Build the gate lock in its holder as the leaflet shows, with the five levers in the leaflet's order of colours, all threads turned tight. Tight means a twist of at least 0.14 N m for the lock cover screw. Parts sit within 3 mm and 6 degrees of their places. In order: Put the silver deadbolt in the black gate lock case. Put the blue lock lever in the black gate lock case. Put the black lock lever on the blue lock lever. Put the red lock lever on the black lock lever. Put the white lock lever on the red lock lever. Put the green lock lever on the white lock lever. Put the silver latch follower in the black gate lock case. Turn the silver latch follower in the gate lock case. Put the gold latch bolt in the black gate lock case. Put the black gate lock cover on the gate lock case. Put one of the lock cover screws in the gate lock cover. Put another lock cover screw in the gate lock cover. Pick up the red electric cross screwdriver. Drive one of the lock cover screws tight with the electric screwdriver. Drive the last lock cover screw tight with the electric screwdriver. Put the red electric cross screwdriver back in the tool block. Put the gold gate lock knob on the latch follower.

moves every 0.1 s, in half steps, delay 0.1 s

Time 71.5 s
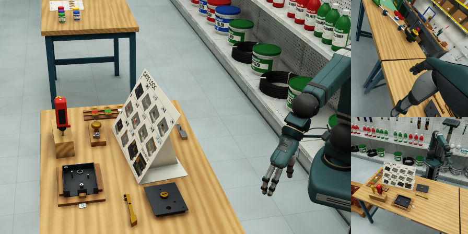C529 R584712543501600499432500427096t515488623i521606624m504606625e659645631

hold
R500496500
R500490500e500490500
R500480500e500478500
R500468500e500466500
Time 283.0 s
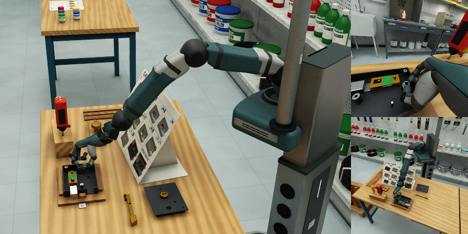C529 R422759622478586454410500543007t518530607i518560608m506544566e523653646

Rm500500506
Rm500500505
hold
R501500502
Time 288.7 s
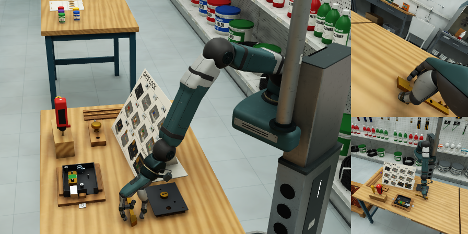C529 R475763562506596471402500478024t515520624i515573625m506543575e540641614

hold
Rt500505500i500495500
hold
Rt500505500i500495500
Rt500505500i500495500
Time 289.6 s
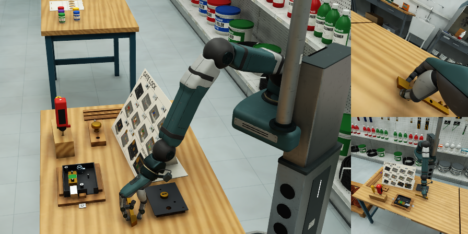C529 R475763562506596471402500479011t516528625i516564626m506543575e540641614

Rt500504500i500499500
Rt500502499i500497499m500500499
Rt501506498i501493498m500500498
Rt500507498i501490497m500500497
Ri501491497m500500497
Rt500508498m500500497
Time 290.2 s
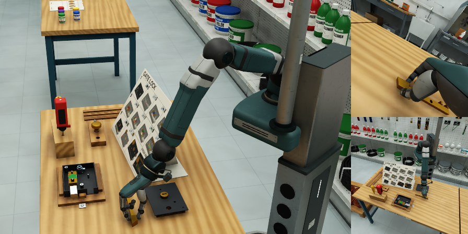C529 R475763562506596471402500479007t515530624i515561625m506544572e540641614

Rt501509498i501492498m500500497
Rm500500497
hold
R500500500504496500500m500500497
R499500498510488502500
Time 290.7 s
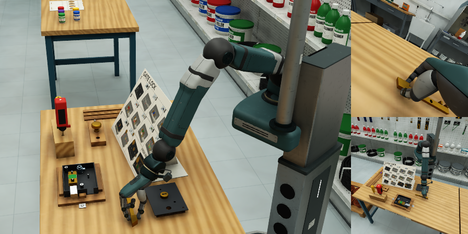C529 R475763562506596472402500478007t515530624i515561626m506544569e540641614

R500498496518478506500
R502498495525466509500t500508498m500500497
R501498493530458513500
R501498493529454516500
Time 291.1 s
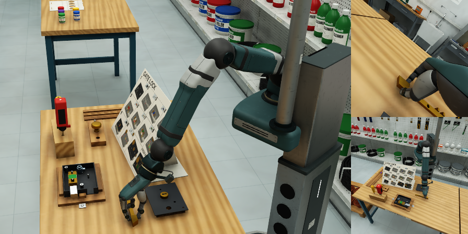C529 R475763562505599487409500460007t517530625i515561626m507544566e540640613

R502500495526460515500m500501498
R503500497518470512500
R503500497509482507500
R503500497503492503500
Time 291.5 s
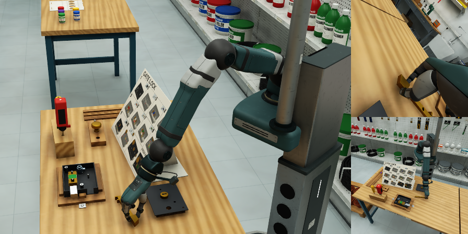C529 R475763562497600504422500437008t517530625i515561626m507545563e541641612

R502500499
hold
R500500500500500500500
R500500500499502498500t499504499i501496499
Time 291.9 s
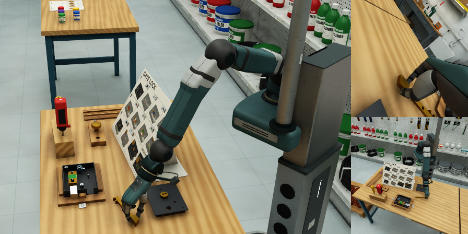C529 R475763562496600505423500436008t517530625i515561626m507545563e541641612

R501500502497508497500t501500500i500500501
R499500503491514495500t501498500i500502500
R500500504491516493500t500496500i499504500
R502500504491516493500t500497500
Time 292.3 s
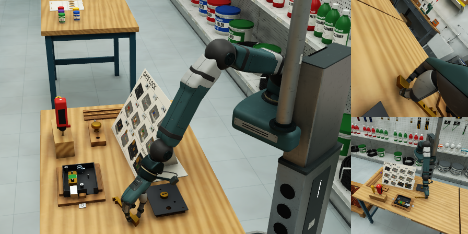C529 R475763562499600501419499441010t517528625i515563626m507545563e541641612

R501500502491516493500t500499500
R501500502494512496500i500502500m500500502
Rt499501500m500500504
Rm500499504
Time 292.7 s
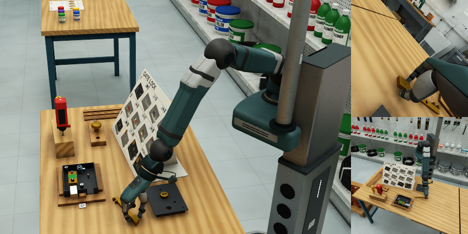C529 R476763562503600495414500449014t517527625i515566626m507545565e541640613

R500498500500500500500i500500499m500499507
Rm500500505
Rt499506500i500493500m499500507
Ri500495500
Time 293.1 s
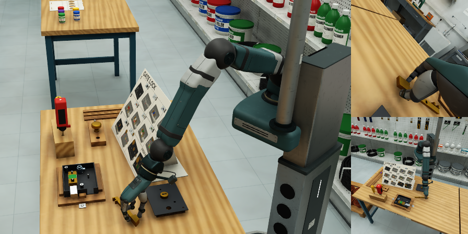C529 R476763562503600495414500449013t516527625i515566625m507544571e541640613

Ri501495500
Rt500505498i501493498
Rt502517494i503482494m500500497
Rt503528488i505471487
Rt504532486i506469485
Rm500500497
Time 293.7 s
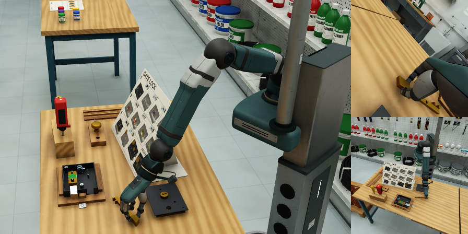C529 R476763562503600495414500449005t515532624i516561625m506544572e541640613

Rm500500497
Rm500500497
Rm500500497
R500494500
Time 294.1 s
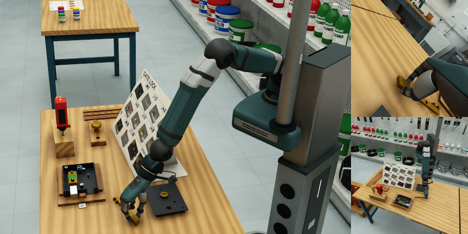C529 R476763562503600495414500449005t516533624i515561625m506544569e541640613

R501482502m500500497
R499466503
R495454504i506469485m500500497
R478446514500504500500
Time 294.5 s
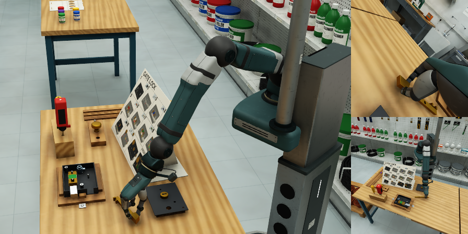C529 R476760562503600495414500449005t516533624i515561625m506544566e542638613

R452446531499510498500m500501497
R428452550499516498500
R410460564499520498500
R405466573501522497500
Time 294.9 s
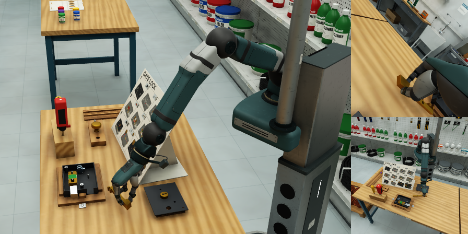C529 R467749568503600495411500455006t516533624i516561625m506545563e541633618

R406468579499522498500
R410468584499522498500
R414468589499520498500
R427478579499518498500
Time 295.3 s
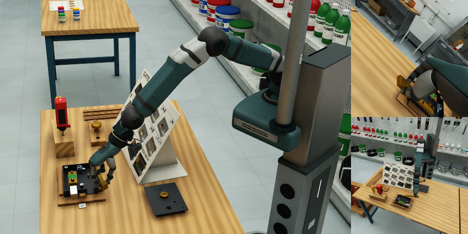C529 R445742586505600493404503472006t516533624i516561625m506545563e534637629

R450494556500512500500
R473508533500506500500
R489512515
R499510507
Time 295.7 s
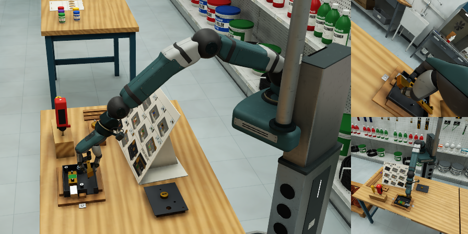C529 R436741595505600492402503480006t516533624i516561625m506545563e531640632

R500504504
hold
hold
hold
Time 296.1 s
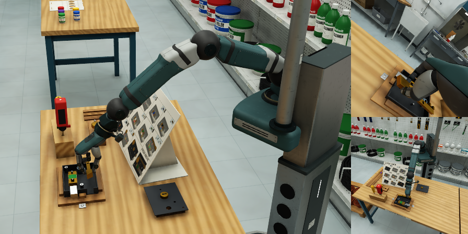C529 R435743596505600492402503480006t516533624i516561625m506545563e530641633

hold
hold
hold
R500496504
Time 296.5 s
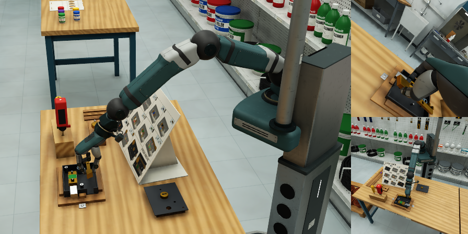C529 R435743596505600492402503480006t516533624i516561625m506545563e530641633

hold
hold
R501498502500500500500
R501500502
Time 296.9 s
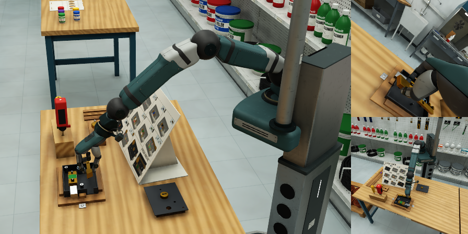C529 R435742596505600492402503480006t516533624i516561625m506545563e530641633

R501506502499500503500
R501514502498502505500
R502524504495504509500
R502530504494504511500
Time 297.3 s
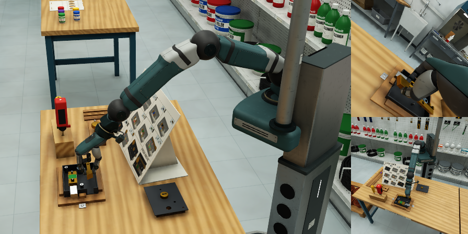C529 R435745596502600491402500481006t516533624i516561625m506545563e530642633

R503526503
R501516502
hold
R501500502
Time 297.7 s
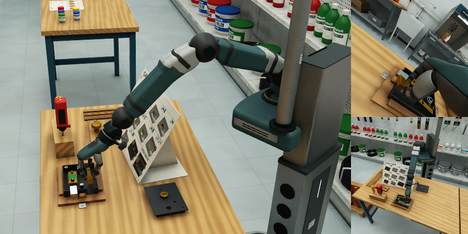C529 R435750596498599488402496482006t516533624i516561625m506545563e529643633

hold
hold
R499502503
R498506501
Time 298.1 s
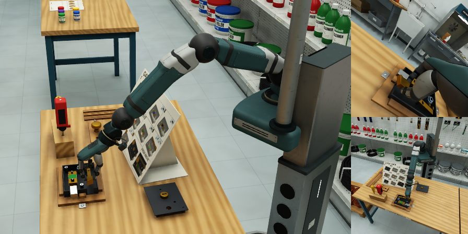C529 R436750596498599488402496482006t516533624i516561625m506545563e529644632

R498506501
R501504502
R501502502
R501502502
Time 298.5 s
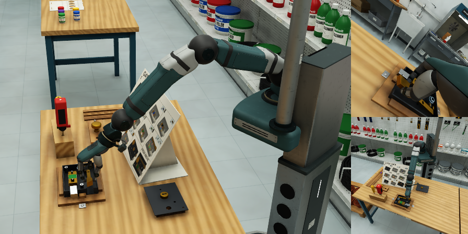C529 R435751596498599489402496482006t516533624i516561625m506545563e529645632

R499504503
R499506503
R501504502
R501500502
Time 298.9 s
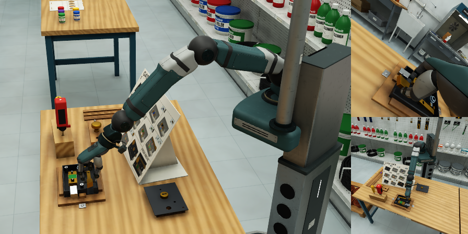C529 R435753596498599489402496482006t516533624i516561625m506545563e529646632

hold
hold
R499500503
R499502503501500497500
hold
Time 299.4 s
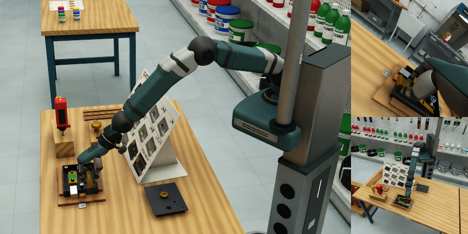C529 R435753596498599489402496482006t516533624i516561625m506545563e529646632

R501502502
hold
R501502502
R501502502
